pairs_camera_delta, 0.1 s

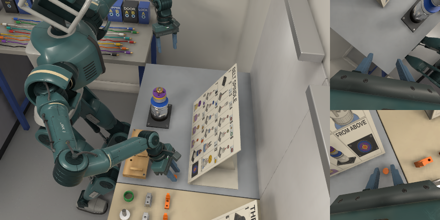R 38 246 1206, 46 69 56, -30 71 -63, 31. L 10 -289 1467, 9 81 58, -92 28 -26, 66. Base. Camera 1103, 1 -65 -76

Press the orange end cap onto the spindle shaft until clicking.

R: position x=-1 y=+7 z=+8 rotation rx=+0.0 ry=+0.0 rz=+0.0 | L: position x=+0 y=+0 z=+0 | base forward=+0 left=+0 turn_left=+0.0
